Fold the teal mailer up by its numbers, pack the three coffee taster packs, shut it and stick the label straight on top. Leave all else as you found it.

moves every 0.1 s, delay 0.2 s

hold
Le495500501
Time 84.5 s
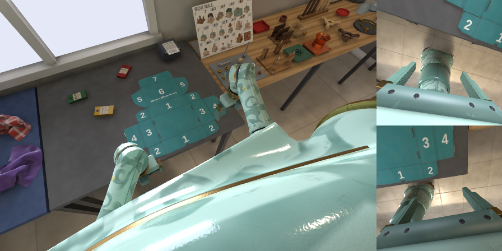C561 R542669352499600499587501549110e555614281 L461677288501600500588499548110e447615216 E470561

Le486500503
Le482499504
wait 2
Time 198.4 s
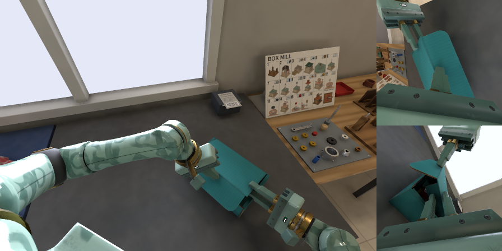C546 R547634307432514572513406531020e584615194 L520630316557582502418557498000e418597305 E525546

R532474500500503499500 L499509498e500506493
R537476505499508498506 L499509498
R547485506497514496500e521485490 L500507499
R555495504496519495500e519484486 L500505499
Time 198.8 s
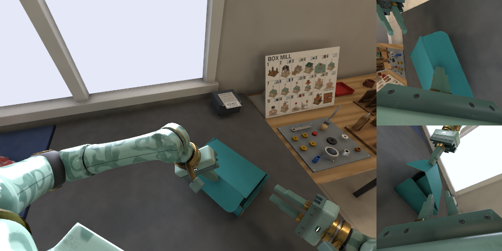C546 R561625304435516574512406531032e593609190 L520633315558582501418558498000e417599303 E525546

R559500503496521495500 L500505499
R559501503495522494500 L500505499
R560501503495523494500 L500505499
R560500503495523494500 L500505499
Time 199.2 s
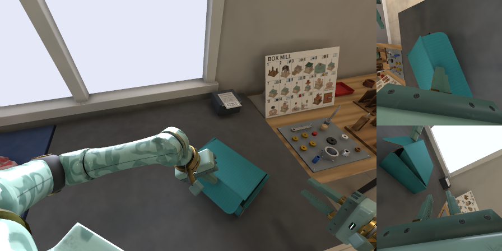C546 R585623305459525588515407533032e601602185 L520636315558582501418558498000e417600302 E525546

R560501503495523494500e500500499 L500506499
R560501503496523493500e484516505 L500506499
R561502502495524493500e476524512 L500505500
R562502502494524494500e475524520 L500504500
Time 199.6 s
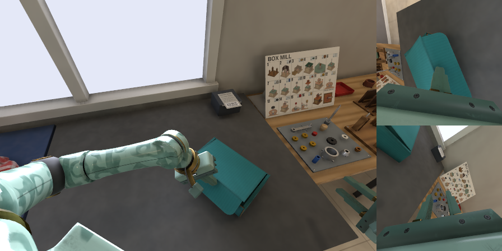C546 R611623307492534594517408535032e602601184 L520638315557582501418557498000e417601301 E525546

R562503502494524494500e476522528 L500505500
R561503502495524494500e479519534 L500505499
R561503502495524494500e482515539 L499505499
R556503501494522494500e485510542 L498503500
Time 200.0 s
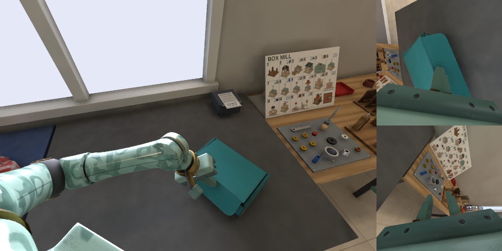C546 R637624308527540588521409535032e594610195 L520640315558582502418558498000e417601300 E525546

R534502501496514496500 L490489507500502500500
L480475516500503499500
R500501499 L471476525500506498500
L465484530500509497500
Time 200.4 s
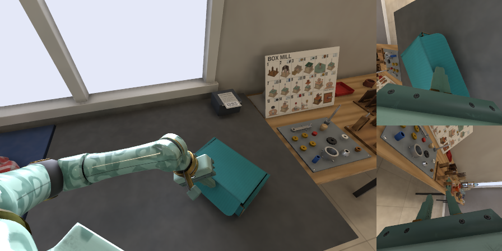C546 R656624308550542576523409535032e590612206 L517638316558582500418558499000e412597302 E525546

L462487532500510497500e472475503
L462487532499510497500
L462488531499510496500
L465489530500510496500
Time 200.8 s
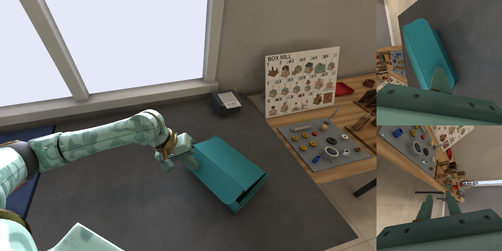C546 R656624308550542575523409535032e590612206 L502630329561579492421561510000e401586304 E525546

L479493518
L493497505500502500500
hold
hold
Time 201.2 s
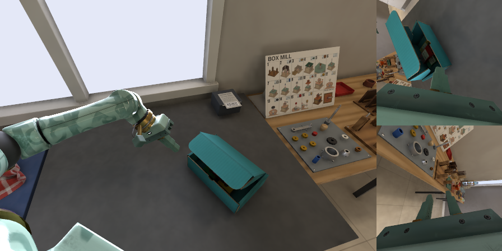C546 R656624308550542575523409535032e590612206 L491627339563576485426565518000e397581305 E525546

hold
hold
R475500497502494506503 L502502505495494502510
R451499493505489512507 L503504511489488504513
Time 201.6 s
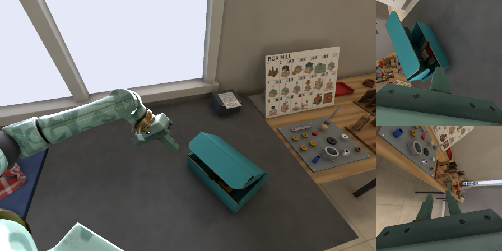C546 R656624308550542575523409535032e590612206 L490627339563577485426564518000e397581305 E525546

R442500491506486515500 L503504513487485506500
R441500492506485515504e499498468 L503504513487485506506
R440501493506485515500e498497471 L503504513488485506500
R440500493506485515504e500495472 L503504513488485505506
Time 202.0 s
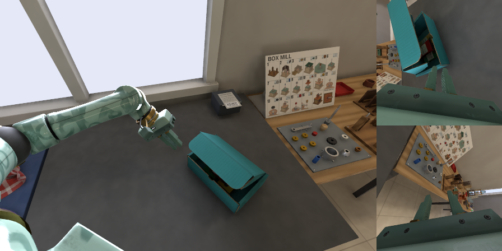C546 R637624305530544585533412533043e589612196 L492628344560578484420560495019e401582308 E525546

R440500493506485515500e502493474 L503504512487485505500
R440501492506485515504e502492477 L503504512487485506506
R441501492506485515500e502492480 L504504512488486506500
R441501493506485515504e502493484 L504504513488486506507
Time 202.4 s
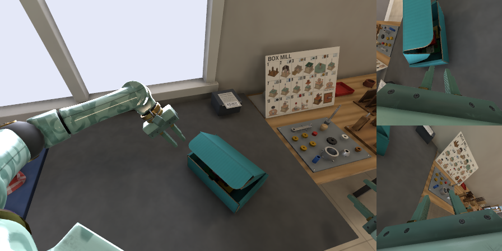C546 R611624302503539592545417534051e588611184 L493630349557580481420549466031e406582311 E525546

R440501494506485515500e500496489 L504504513488485506500
R440502495506486514500e496501494 L506506512489486505512
R442505500505489511500e487508501 L511513511491490506500
R445508507503493508500e478513509 L518521509493494507514
